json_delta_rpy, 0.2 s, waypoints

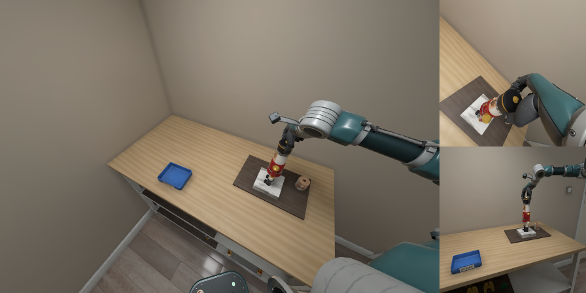R 460 -364 305, 0 1 -100, 87 -49 -1, 47, tips 15 15 125, 24 78 125, 6 77 125, -9 40 59, -21 40 54. Base. Camera 130 -25 714, 68 -15 -72, -22 -97 0

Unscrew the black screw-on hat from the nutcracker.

{"arm": {"position": {"x": -0.3, "y": 1.7, "z": 0.2}, "rotation": {"roll": 0.1, "pitch": 0.0, "yaw": 24.5}, "grip": 0.34, "thumb": {"thumb_x": 0.0, "thumb_y": 16.0, "thumb_z": -2.0}, "index": {"index_x": -1.0, "index_y": -9.0, "index_z": -1.0}, "middle": {"middle_x": 0.0, "middle_y": -10.0, "middle_z": -2.0}, "ring": {"ring_x": 0.0, "ring_y": 1.1, "ring_z": -2.0}, "little": {"little_x": 0.3, "little_y": 0.2, "little_z": -1.2}}, "base": {"forward": 0.0, "left": 0.1, "turn_left": 0.0}}
